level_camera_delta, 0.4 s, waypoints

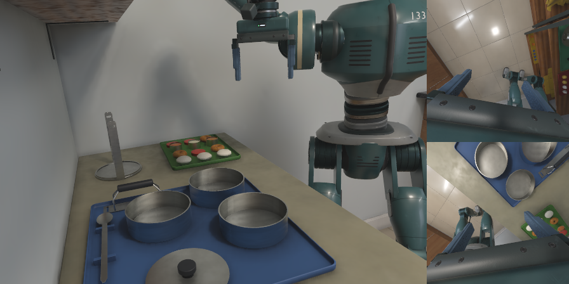R 113 79 739, 0 100 0, -97 0 25, 110. L 739 147 487, 0 100 0, -97 0 25, 110. Base. Camera 388, -2 30 95, 100 7 0

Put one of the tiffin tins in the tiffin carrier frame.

R501499501500500500500 L501500500 B510494529
